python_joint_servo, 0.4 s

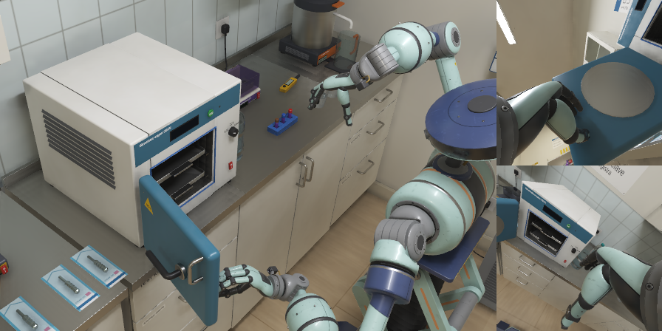R joints 148 9 -89 95 -70 92 -94, 377 71 1337, 0 0 -100, 100 0 0, 96, tips 15 -12 123, 21 106 124, 4 106 125, -13 107 122. L joints -29 56 -5 132 -71 -95 93, 379 515 1019, 53 82 -22, -12 -19 -97, 38, tips 15 -20 124, 21 -73 125, 4 -73 125, -13 -74 121. Torso joints 405. Camera -187 1220 2156, 45 -63 -63, -78 -62 6
right.servo_j([2.575, 0.165, -1.561, 1.650, -1.225, 1.611, -1.646])
right.gripper.move(0.096)
right.move_thumb(0.015, -0.012, 0.123)
right.move_index(0.021, 0.106, 0.124)
right.move_middle(0.004, 0.106, 0.125)
right.move_ring(-0.013, 0.107, 0.122)
left.servo_j([-0.501, 0.973, -0.080, 2.305, -1.238, -1.653, 1.620])
left.gripper.move(0.038)
left.move_thumb(0.015, -0.020, 0.124)
left.move_index(0.021, -0.073, 0.125)
left.move_middle(0.004, -0.073, 0.125)
left.move_ring(-0.013, -0.074, 0.121)
torso.move(0.405)

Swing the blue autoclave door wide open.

right.servo_j([2.575, 0.164, -1.561, 1.649, -1.225, 1.611, -1.647])
left.servo_j([-0.498, 0.974, -0.087, 2.305, -1.241, -1.645, 1.626])
left.gripper.move(0.037)
left.move_thumb(0.015, -0.022, 0.124)
left.move_index(0.021, -0.072, 0.126)
left.move_middle(0.004, -0.072, 0.125)
left.move_ring(-0.013, -0.073, 0.122)
